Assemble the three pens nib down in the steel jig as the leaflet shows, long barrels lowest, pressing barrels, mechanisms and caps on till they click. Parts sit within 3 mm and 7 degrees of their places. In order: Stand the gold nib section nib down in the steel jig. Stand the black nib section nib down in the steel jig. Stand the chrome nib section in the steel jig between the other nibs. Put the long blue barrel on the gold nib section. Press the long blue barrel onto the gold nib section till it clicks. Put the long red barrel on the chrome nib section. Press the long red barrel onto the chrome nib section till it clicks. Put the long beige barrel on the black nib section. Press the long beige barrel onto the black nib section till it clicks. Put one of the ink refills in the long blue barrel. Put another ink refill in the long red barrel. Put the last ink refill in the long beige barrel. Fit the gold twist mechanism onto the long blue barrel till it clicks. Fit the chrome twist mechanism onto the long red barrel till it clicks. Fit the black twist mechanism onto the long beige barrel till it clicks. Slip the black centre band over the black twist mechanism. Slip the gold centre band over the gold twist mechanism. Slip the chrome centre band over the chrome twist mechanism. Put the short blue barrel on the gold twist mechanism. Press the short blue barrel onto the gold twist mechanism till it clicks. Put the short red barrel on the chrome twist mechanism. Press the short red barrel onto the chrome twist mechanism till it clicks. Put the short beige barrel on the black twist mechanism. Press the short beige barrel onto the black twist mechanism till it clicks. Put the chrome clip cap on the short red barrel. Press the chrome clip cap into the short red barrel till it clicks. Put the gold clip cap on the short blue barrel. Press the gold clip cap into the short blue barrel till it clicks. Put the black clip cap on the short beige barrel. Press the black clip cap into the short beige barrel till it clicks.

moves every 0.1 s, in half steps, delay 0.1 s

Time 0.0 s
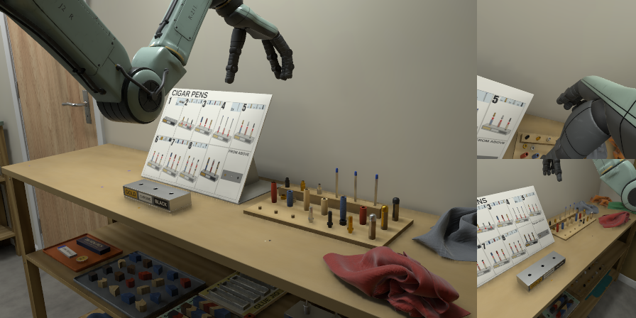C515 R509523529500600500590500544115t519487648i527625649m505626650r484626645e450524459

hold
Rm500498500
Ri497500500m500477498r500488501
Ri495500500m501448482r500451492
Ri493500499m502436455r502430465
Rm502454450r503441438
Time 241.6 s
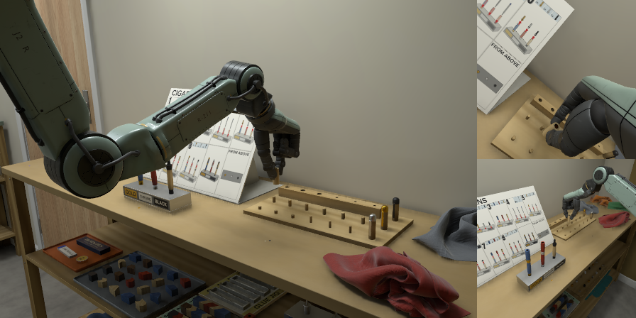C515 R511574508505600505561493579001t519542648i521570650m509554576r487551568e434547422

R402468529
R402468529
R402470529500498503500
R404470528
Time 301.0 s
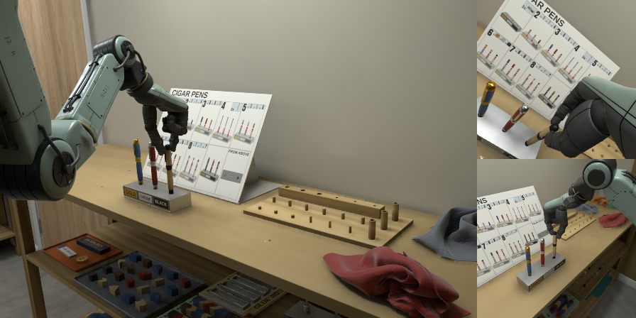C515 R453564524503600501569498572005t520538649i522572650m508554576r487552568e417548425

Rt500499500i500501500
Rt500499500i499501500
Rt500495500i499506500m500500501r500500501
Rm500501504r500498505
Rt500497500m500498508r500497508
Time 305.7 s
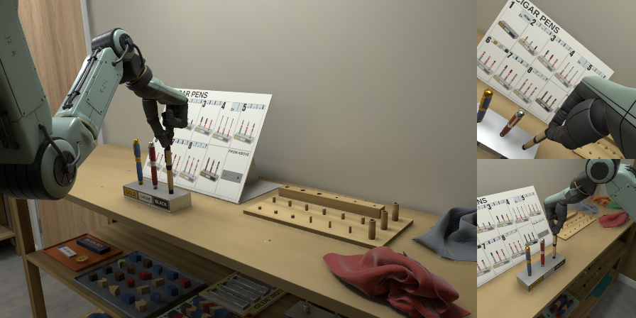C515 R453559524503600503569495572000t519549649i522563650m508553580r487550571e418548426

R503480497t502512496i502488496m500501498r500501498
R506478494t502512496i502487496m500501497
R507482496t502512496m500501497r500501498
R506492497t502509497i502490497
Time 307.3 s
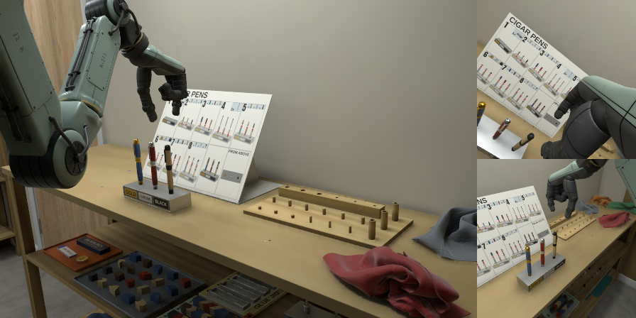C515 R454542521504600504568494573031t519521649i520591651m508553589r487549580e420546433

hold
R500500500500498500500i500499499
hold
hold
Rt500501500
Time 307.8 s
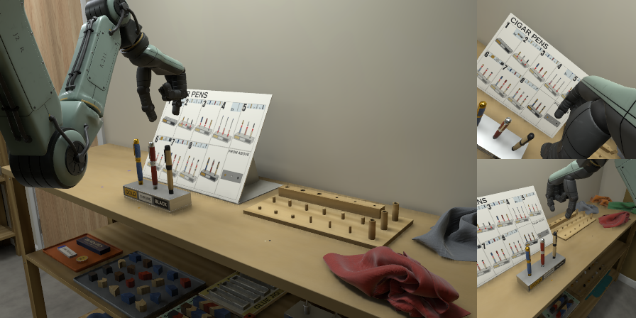C515 R454542521504600504567494574031t519521649i520590650m508553590r487549580e420546433

hold
hold
hold
hold
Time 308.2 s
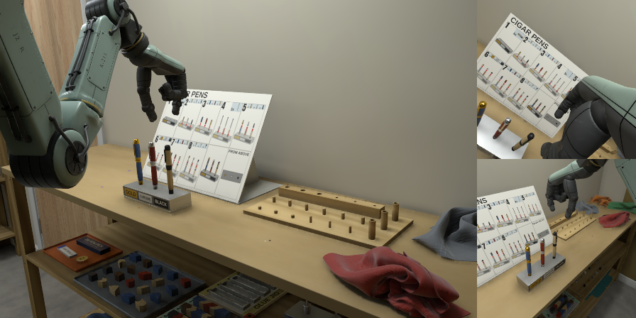C515 R453542521504600504567494574030t519522649i520590650m508553590r487549580e420546433

hold
hold
hold
hold
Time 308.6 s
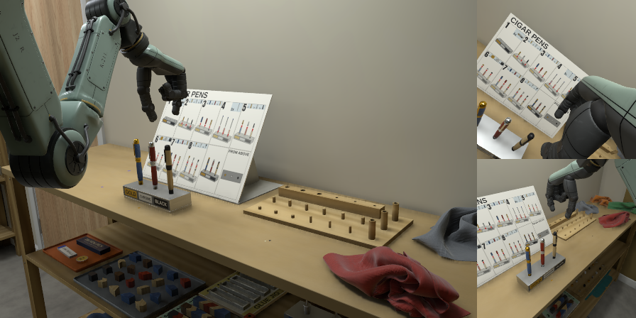C515 R453542521504600504567494574030t519522649i520590650m508553590r487549580e420546433

done
